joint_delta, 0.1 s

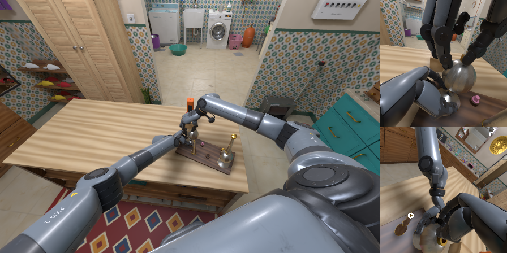R joints 33 53 -41 92 87 -58 -44, 575 -200 145, 0 1 -100, 34 94 1, 20, tips 16 28 124, 25 64 125, 6 65 124, -13 40 67. L joints 56 -2 -81 37 93 -13 30, 579 -198 32, -26 -64 -72, -95 29 9, 24, tips 29 -18 123, 26 -73 125, 6 -44 66, -13 -42 59. Torso joints 782. Base. Camera 114 -24 738, 61 -24 -75, -37 -93 0

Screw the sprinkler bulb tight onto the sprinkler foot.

R503492502470505502483492t500504500i500495500m500497500r500500500 L491433600379555459328485t490482497i499513497m500499498r500500499 T499 B500500500
